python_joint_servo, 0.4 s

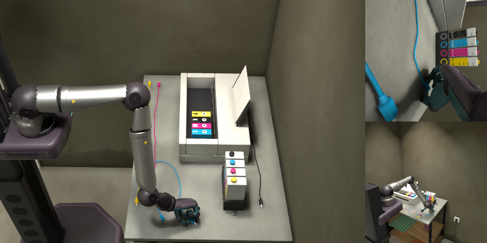R joints -3 89 -36 86 -27 -56 -7, 606 -196 1, 42 -45 -79, 74 68 0, 2, tips 18 34 106, 18 58 107, 6 44 65, -10 41 58, -22 41 52. Torso joints 838. Base. Camera 556 -1031 1448, 1 69 -73, 100 -1 0
arm.servo_j([-0.046, 1.562, -0.629, 1.509, -0.479, -0.983, -0.127])
arm.gripper.move(0.002)
arm.move_thumb(0.018, 0.034, 0.106)
arm.move_index(0.018, 0.058, 0.107)
arm.move_middle(0.006, 0.044, 0.065)
arm.move_ring(-0.010, 0.041, 0.058)
arm.move_little(-0.022, 0.041, 0.052)
torso.move(0.838)
base.move(0.000, 0.000, 0.000)

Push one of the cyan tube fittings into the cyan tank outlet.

arm.servo_j([-0.063, 1.497, -0.647, 1.568, -0.531, -1.001, -0.114])
arm.gripper.move(0.000)
arm.move_thumb(0.019, 0.048, 0.099)
arm.move_index(0.022, 0.044, 0.100)
arm.move_middle(0.006, 0.046, 0.061)
arm.move_ring(-0.010, 0.043, 0.055)
arm.move_little(-0.022, 0.042, 0.049)
